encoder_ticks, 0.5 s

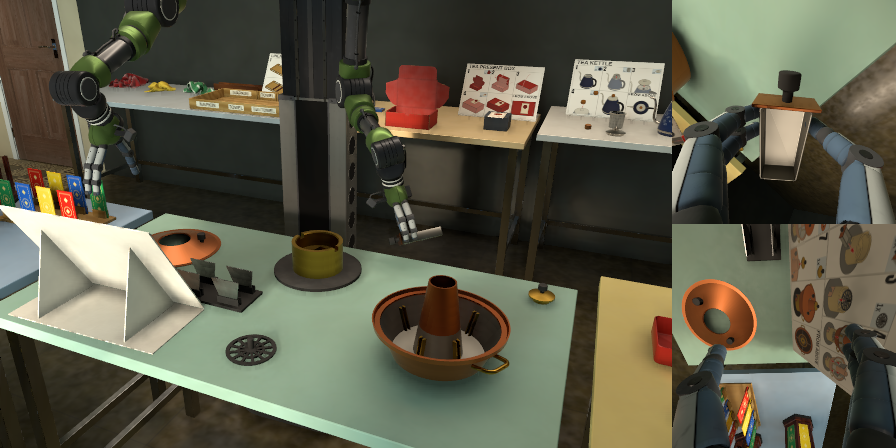R joints -2 68 3 2 -111 2, 683 -192 295, 0 0 -100, 100 0 0, 126, tips 0 -75 146, 12 74 147, -12 74 147. L joints 35 -18 97 -14 -88 -3, 304 434 81, 33 41 -85, -81 -33 -48, 46, tips 0 32 145, 12 -31 147, -12 -31 147. Torso joints 833. Base. Camera 1713 765 736, -86 -33 -40, -36 93 -1
2020,2819,2082,2067,787,2076,126,0,-75,146,12,74,147,-12,74,147,2448,1844,3151,1891,1044,2013,46,0,32,145,12,-31,147,-12,-31,147,833,0,0,2048

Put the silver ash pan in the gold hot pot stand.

2020,2818,2082,2067,787,2076,126,0,-75,146,12,74,147,-12,74,147,2257,1750,3202,1693,1055,1587,31,0,19,143,12,-20,145,-12,-20,145,833,0,0,2048
